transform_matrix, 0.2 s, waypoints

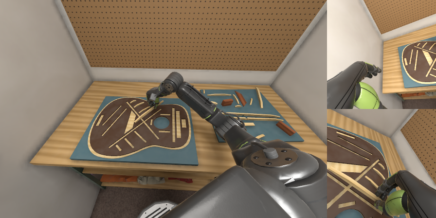R 541 -223 964, 3 1 -100, 93 36 3, 4, tips 16 37 125, 24 56 126, 7 56 126, -10 42 57, -22 41 52. L 389 283 1287, -5 -16 -99, -99 17 2, 96, tips 15 12 123, 21 -106 124, 4 -106 125, -13 -107 122, -28 -104 102. Base. Head -29 46. Camera 92 -38 1433, 61 -33 -72, -48 -88 0
right matrix: -0.355 0.934 0.032 0.541 0.935 0.355 0.009 -0.223 -0.003 0.033 -0.999 0.964; gripper: 0.004; thumb: 0.016 0.037 0.125; index: 0.024 0.056 0.126; middle: 0.007 0.056 0.126; ring: -0.010 0.042 0.057; little: -0.022 0.041 0.052
left matrix: -0.162 -0.986 -0.045 0.389 -0.973 0.167 -0.159 0.283 0.164 0.018 -0.986 1.287; gripper: 0.096; thumb: 0.015 0.012 0.123; index: 0.021 -0.106 0.124; middle: 0.004 -0.106 0.125; ring: -0.013 -0.107 0.122; little: -0.028 -0.104 0.102
base: 0.000 0.000 0.000
head: -0.500 0.798

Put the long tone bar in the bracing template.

right matrix: -0.427 0.903 0.037 0.563 0.904 0.427 0.017 -0.174 0.000 0.041 -0.999 0.964; gripper: 0.000; thumb: 0.016 0.046 0.122; index: 0.023 0.052 0.124; middle: 0.006 0.052 0.123; little: -0.021 0.040 0.053
left matrix: -0.162 -0.986 -0.046 0.389 -0.973 0.167 -0.160 0.283 0.166 0.019 -0.986 1.287
head: -0.498 0.797
